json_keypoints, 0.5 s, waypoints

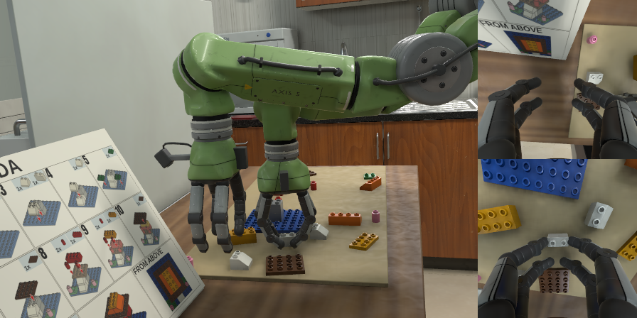R 475 158 30, 0 0 -100, -96 -29 0, 27, tips 19 -20 147, 18 23 147, -18 11 145, -18 -13 145. L 528 337 99, 0 0 -100, 9 -100 0, 50, tips 18 33 146, 18 -33 146, -18 -33 146, -18 33 146. Base. Camera 234 1015 366, 35 -92 -20, -94 -34 -8
{"right": {"points": [475.2, 158.8, 150.2, 497.7, 165.4, 30.2, 452.9, 151.6, 30.2], "thumb": [18.5, -20.0, 147.0], "index": [18.4, 22.9, 147.2], "middle": [-18.4, 11.0, 145.0], "ring": [-18.4, -13.2, 145.4]}, "left": {"points": [527.6, 336.7, 219.1, 530.8, 302.0, 99.1, 524.3, 371.3, 99.1], "thumb": [18.4, 32.8, 146.3], "index": [18.4, -32.8, 146.4], "middle": [-18.4, -32.8, 146.4], "ring": [-18.4, 32.8, 146.4]}, "base": [0.0, 0.0, 0.000]}

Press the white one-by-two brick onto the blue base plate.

{"right": {"points": [475.5, 155.8, 168.4, 489.6, 160.3, 48.4, 461.3, 150.8, 48.4], "thumb": [18.5, 9.2, 133.0], "index": [18.4, -18.0, 125.5], "middle": [-18.4, -18.9, 128.1], "ring": [-18.4, 17.1, 127.6]}, "left": {"points": [527.9, 336.5, 219.0, 531.0, 301.9, 99.0, 524.5, 371.4, 99.0], "index": [18.4, -33.1, 146.4], "middle": [-18.4, -33.1, 146.4], "ring": [-18.4, 33.1, 146.4]}, "base": [-0.1, 0.0, 0.000]}
